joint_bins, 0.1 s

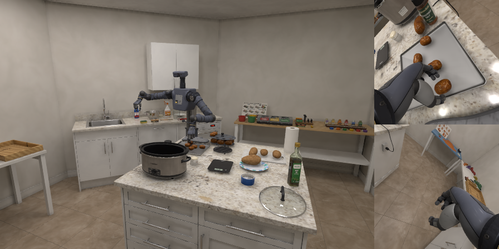R joints 63 69 -54 117 68 -72 30, 520 -291 288, 0 -1 -100, 97 26 0, 22, tips 15 21 124, 15 73 126, 7 43 74, -10 40 66, -21 39 59. L joints -12 45 14 107 36 -81 32, 404 479 57, -21 -12 -97, -84 -48 25, 49, tips 15 -15 124, 23 -79 125, 7 -79 125, -10 -40 66, -21 -39 60. Torso joints 867. Base. Camera 1956 1990 715, -69 -69 -22, -71 71 0

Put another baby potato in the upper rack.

128 128 128 128 128 128 128 58 128 128 128 128 128 128 128 128 128 128 128 128 128 128 128 128 126 126 124 126 132 127 131 128 128 128 128 128 128 128 128 128 128 128 128 128 128 128 128 128 128 128
